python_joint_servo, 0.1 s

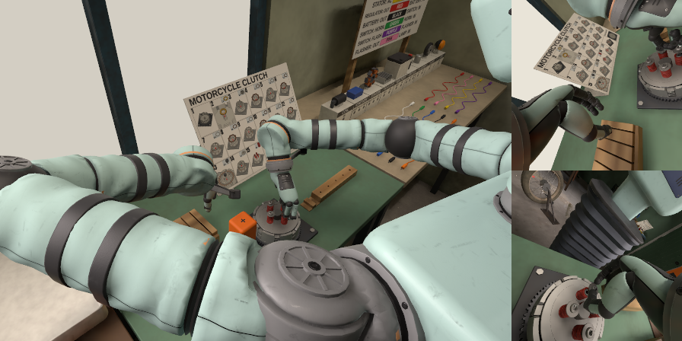R joints 70 18 -67 66 -117 119 32, 401 -6 98, -1 0 -100, -98 22 1, 6, tips 15 25 91, 15 50 92, 5 38 54. L joints 84 68 -98 118 58 -47 77, 470 169 151, 0 0 -100, -89 46 0, 28, tips 13 -19 104, 20 -59 106, 6 -59 105. Torso joints 301. Base. Camera -42 341 709, 66 -37 -65, -45 -89 6
right.servo_j([1.215, 0.320, -1.169, 1.160, -2.045, 2.076, 0.552])
right.gripper.move(0.006)
right.move_thumb(0.015, 0.025, 0.091)
right.move_index(0.015, 0.050, 0.092)
right.move_middle(0.005, 0.038, 0.054)
left.servo_j([1.463, 1.190, -1.704, 2.064, 1.008, -0.813, 1.345])
left.gripper.move(0.028)
left.move_thumb(0.013, -0.019, 0.104)
left.move_index(0.020, -0.059, 0.106)
left.move_middle(0.006, -0.059, 0.105)
torso.move(0.301)
base.move(0.000, 0.000, 0.000)

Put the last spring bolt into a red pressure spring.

right.servo_j([1.215, 0.317, -1.171, 1.156, -2.046, 2.075, 0.551])
right.gripper.move(0.000)
right.move_thumb(0.015, 0.029, 0.089)
right.move_index(0.016, 0.045, 0.090)
left.move_thumb(0.013, -0.018, 0.104)
left.move_middle(0.006, -0.060, 0.105)
